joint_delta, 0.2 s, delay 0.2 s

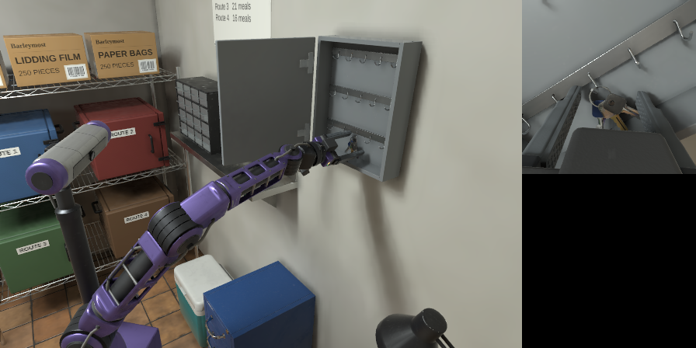R joints -12 36 54 61 -97 14 104, 611 530 1365, 71 70 -1, 56 -57 -60, 62. Torso joints 47. Camera 555 -507 1731, -20 88 -42, 98 21 -1

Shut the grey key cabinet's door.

R563441519595382488661500
